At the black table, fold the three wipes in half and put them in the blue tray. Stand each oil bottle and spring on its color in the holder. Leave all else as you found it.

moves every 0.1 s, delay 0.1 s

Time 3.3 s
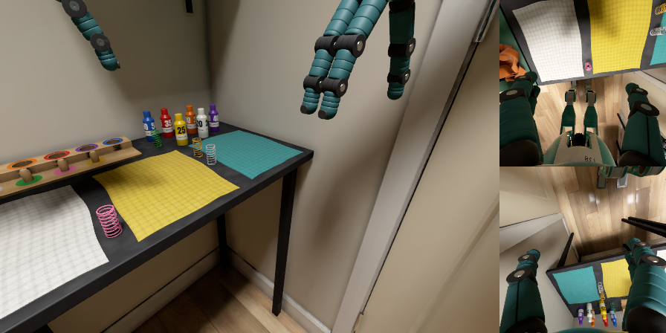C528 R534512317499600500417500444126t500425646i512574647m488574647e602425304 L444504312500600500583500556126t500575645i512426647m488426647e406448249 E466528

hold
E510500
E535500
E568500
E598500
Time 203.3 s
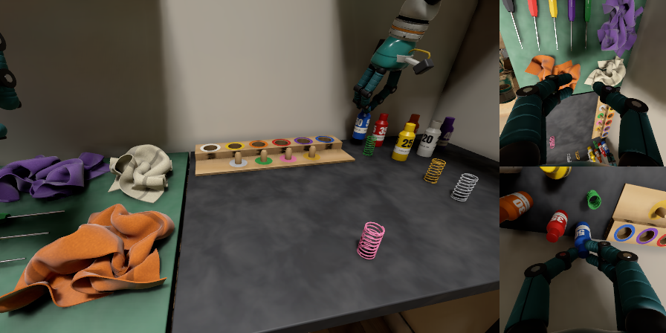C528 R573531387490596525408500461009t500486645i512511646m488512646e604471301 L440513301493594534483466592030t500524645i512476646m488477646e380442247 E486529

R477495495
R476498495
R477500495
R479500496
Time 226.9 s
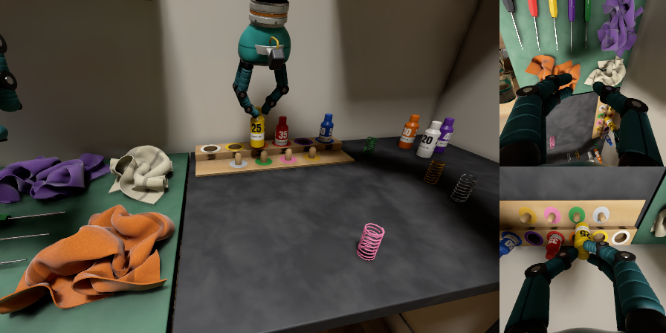C528 R504527364494596526403500476009t500485645i512509646m488513647e575474313 L440513301493594534483466592030t500524645i512476646m488477646e380442247 E486529

R480502512
R483503511
R487504508
R490504505
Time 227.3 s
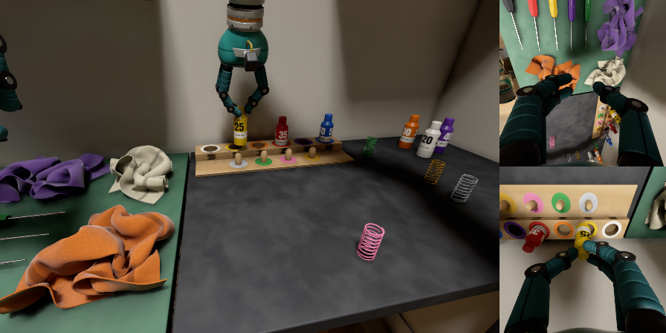C528 R495529369494596526403500476008t500485645i512508646m488513646e564474314 L440513301493594534483466592030t500524645i512476646m488477646e380442247 E486529

R493505504
R496505503
R498503502
hold
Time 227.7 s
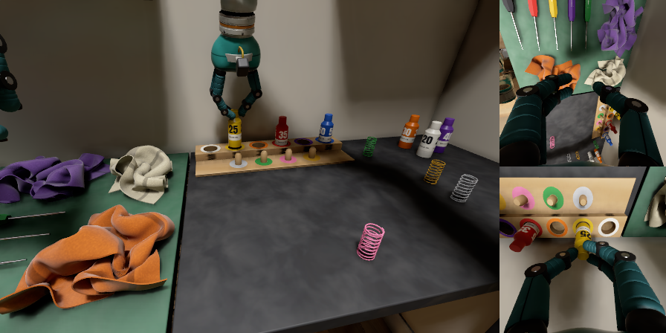C528 R492531371494596527403500476008t500485645i512508646m488513646e559475314 L440513301493594534483466592030t500524645i512476646m488477646e380442247 E486529

hold
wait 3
Ri500499500
hold
R500501500
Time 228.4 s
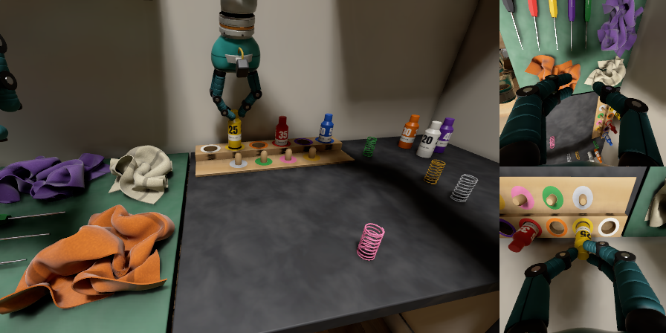C528 R492531371494596527403500476008t500485645i512509646m488513646e559475314 L440513301493594534483466592030t500524645i512476646m488477646e380442247 E486529

R500502500
R500504500
R500505500
R500506500
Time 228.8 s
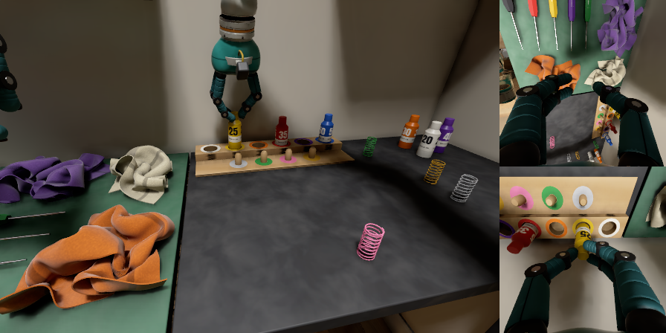C528 R492532371494596527403500476008t500485645i512509646m488513646e559476314 L440513301493594534483466592030t500524645i512476646m488477646e380442247 E486529

R500506500
R500505500
R500505499
R500504499
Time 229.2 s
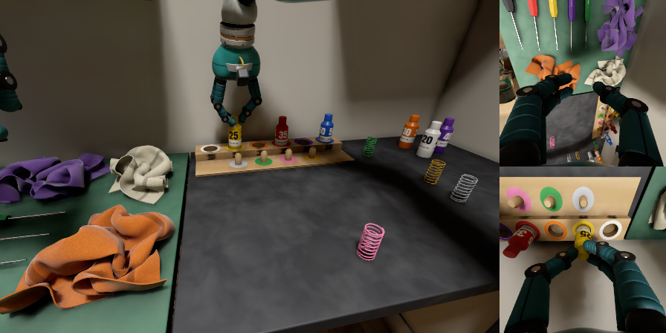C528 R493534371494596527403500476008t500485645i512509646m488513646e559477314 L440513301493594534483466592030t500524645i512476646m488477646e380442247 E486529

R500503500
hold
R500501500
hold
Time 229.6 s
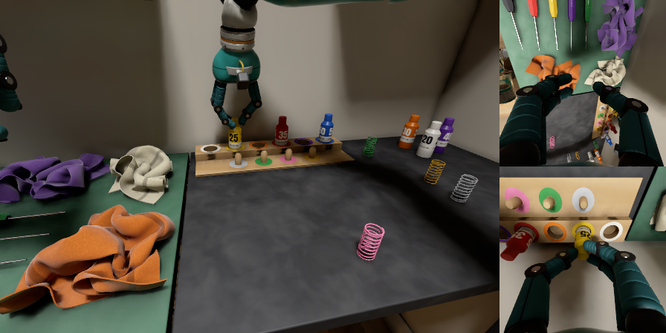C528 R493536371494596527403500476008t500485645i512509646m488513646e559478314 L440513301493594534483466592030t500524645i512476646m488477646e380442247 E486529

hold
Rt500504499i500499500m500495498
Rt500501500i500499500m500498500
R500500500t500499500i500501500m500501500
Rt500498500i500503500m500502500
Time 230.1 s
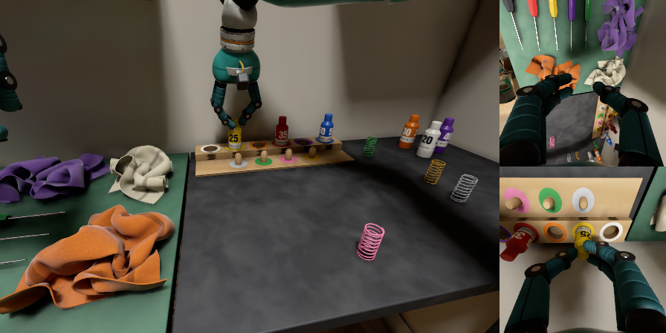C528 R493536371494596527403500476009t500484646i512509646m488513647e559478314 L440513301493594534483466592030t500524645i512476646m488477646e380442247 E486529

Rt500497500i500504500m500503500
Rt500496500i500505500m500504500
Rt500494500i500511500m500508500
hold
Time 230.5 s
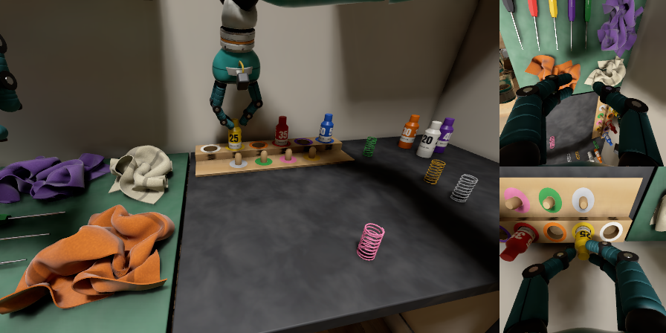C528 R493536371494596527403500476017t500481646i512513646m488517647e559478314 L440513301493594534483466592030t500524645i512476646m488477646e380442247 E486529

Rm500504500
hold
hold
Ri500501500
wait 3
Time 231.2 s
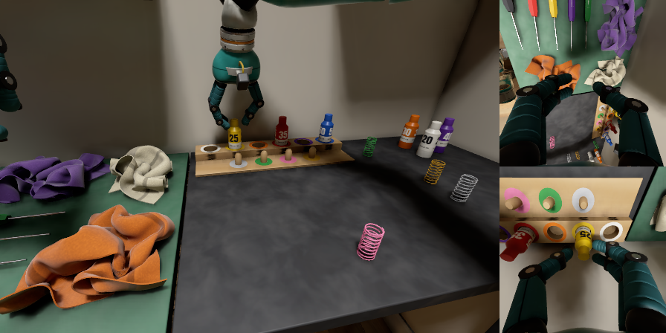C528 R493536371494596527403500476028t500477646i512522647m488522647e559478314 L440513301493594534483466592030t500524645i512476646m488477646e380442247 E486529

hold
R500497500
R500493500
R500491500
R500491500
R500491499
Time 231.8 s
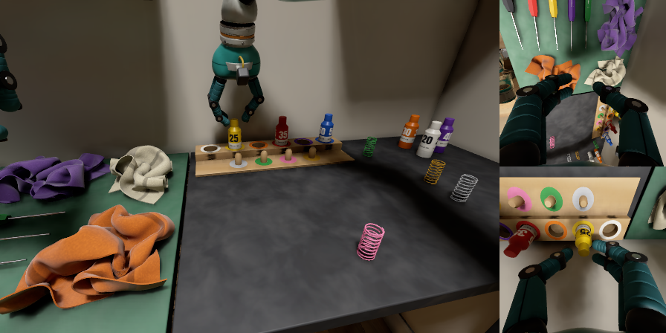C528 R493533371494596527403500476028t500477646i512522647m488522647e559477314 L440513301493594534483466592030t500524645i512476646m488477646e380442247 E486529

R502491498500501500500
R511492496500502500500
R520492493500503500500
R528495491500503500500e531495499
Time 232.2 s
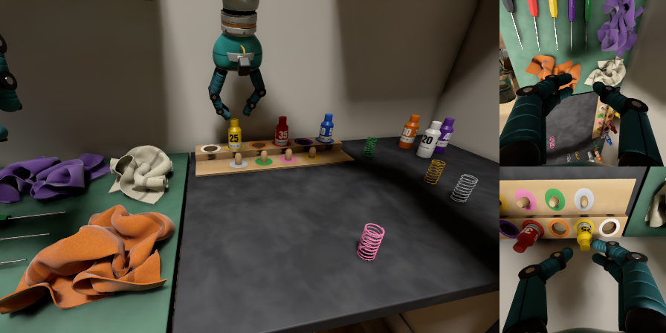C528 R494530370494596527403500477028t500477646i512522647m488522647e562475314 L440513301493594534483466592030t500524645i512476646m488477646e380442247 E486529

R533497490500503500500
R534499491
R533499493499501500500
R534500493499501500500
